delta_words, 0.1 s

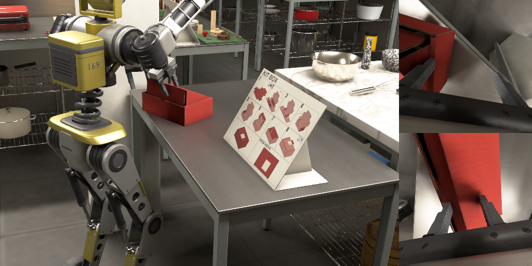R -102 655 1990, 30 89 34, 61 -45 66, 52. L -236 700 2140, 23 97 -8, -72 22 66, 110. Base. Camera 1583, 1 39 92, 100 -2 0

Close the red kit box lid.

R down 2 away 1 tipaway 0 close 1 L left 2 down 11 tipaway 2 tipleft 2 close 1 B500500500
